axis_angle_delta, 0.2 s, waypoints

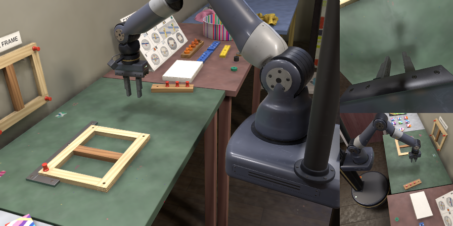R 599 -36 79, -1 1 -100, 99 17 0, 32. Base. Camera -142 884 615, 48 -74 -47, -85 -52 -5

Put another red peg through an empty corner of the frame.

position: -0.4 -16.8 -0.1; rotation: -0.96 -0.28 -0.04 0.8
base: 0.0 0.0 0.0
